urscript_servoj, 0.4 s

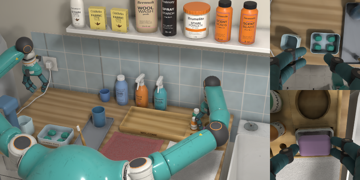R joints 105 71 -69 65 -85 97 -71, 604 -387 72, -1 0 -100, -1 -100 0, 56, tips 0 -38 145, 12 35 147, -12 35 146. L joints 122 96 -58 101 -70 114 -50, 436 363 274, 15 0 -99, 0 -100 0, 31, tips 0 25 145, 12 -23 146, -12 -24 147. Torso joints 408. Base. Camera -925 -591 1258, 79 29 -54, 31 -95 -5
servoj([1.8257, 1.2458, -1.2108, 1.1391, -1.4826, 1.6896, -1.2456]) # right
rq_move(142) # right
set_thumb([0.000, -0.038, 0.145]) # right
set_index([0.012, 0.035, 0.147]) # right
set_middle([-0.012, 0.035, 0.146]) # right
servoj([2.1227, 1.6715, -1.0083, 1.7640, -1.2137, 1.9838, -0.8777]) # left
rq_move(192) # left
set_thumb([0.000, 0.025, 0.145]) # left
set_index([0.012, -0.023, 0.146]) # left
set_middle([-0.012, -0.024, 0.147]) # left
set_torso([0.408])
set_base([0.000, 0.000, 0.0000])

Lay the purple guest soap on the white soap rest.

servoj([1.8055, 1.2459, -1.2120, 1.1504, -1.4852, 1.6691, -1.2399]) # right
rq_move(172) # right
set_thumb([0.000, -0.031, 0.144]) # right
set_index([0.012, 0.029, 0.146]) # right
set_middle([-0.012, 0.030, 0.146]) # right
rq_move(191) # left
set_thumb([0.000, 0.025, 0.146]) # left
set_index([0.012, -0.024, 0.147]) # left
set_middle([-0.012, -0.024, 0.146]) # left
set_base([0.000, 0.000, -0.0001])
